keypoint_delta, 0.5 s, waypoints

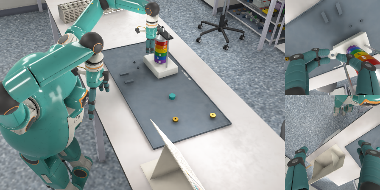R -148 741 828, 0 100 0, 21 0 98, 126, tips 0 -75 146, 12 74 147, -12 74 147. L 53 909 1421, -1 100 -1, 11 1 99, 14, tips 0 17 129, 12 -15 131, -12 -13 131. Base. Camera 1108, 1 65 76, 100 -1 0

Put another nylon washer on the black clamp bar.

R500500500 L571417498501501483503500510t500496498i500504498m500504498 B500500500
